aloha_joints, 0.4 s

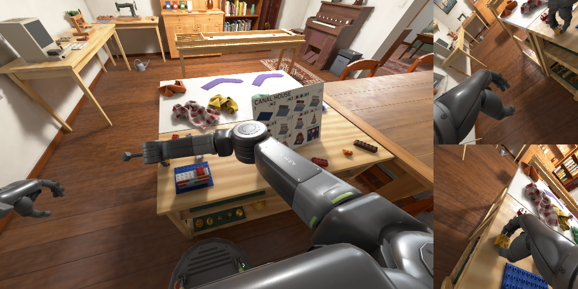R joints 77 -5 -99 70 -141 74 -90, 527 118 20, 1 -1 -100, 100 -5 1, 27, tips 15 26 124, 24 68 125, 6 67 125, -10 41 64, -21 39 58. L joints 65 103 -77 124 71 -41 26, 361 431 131, 0 0 -100, -100 9 0, 42, tips 15 -18 124, 24 -75 125, 7 -75 126, -10 -41 66, -21 -39 60. Torso joints 279. Base. Head -13 46. Camera 95 -15 586, 64 -16 -75, -23 -97 1
[1.141, 1.791, -1.344, 2.166, 1.241, -0.707, 0.455, 0.44, 0.015, -0.018, 0.124, 0.024, -0.075, 0.125, 0.007, -0.075, 0.126, -0.010, -0.041, 0.066, -0.021, -0.039, 0.060, 1.347, -0.083, -1.733, 1.219, -2.457, 1.292, -1.574, 0.28, 0.015, 0.026, 0.124, 0.024, 0.068, 0.125, 0.006, 0.067, 0.125, -0.010, 0.041, 0.064, -0.021, 0.039, 0.058, 0.279, 0.000, 0.000, 0.000, -0.234, 0.803]

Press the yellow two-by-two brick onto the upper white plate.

[1.142, 1.791, -1.343, 2.168, 1.241, -0.709, 0.456, 0.44, 0.015, -0.018, 0.124, 0.024, -0.075, 0.125, 0.007, -0.075, 0.126, -0.010, -0.041, 0.066, -0.021, -0.039, 0.059, 1.401, -0.033, -1.685, 1.343, -2.426, 1.380, -1.573, 0.11, 0.018, 0.061, 0.110, 0.022, 0.048, 0.119, 0.005, 0.048, 0.117, -0.010, 0.041, 0.060, -0.021, 0.039, 0.054, 0.278, 0.000, 0.000, 0.000, -0.235, 0.803]
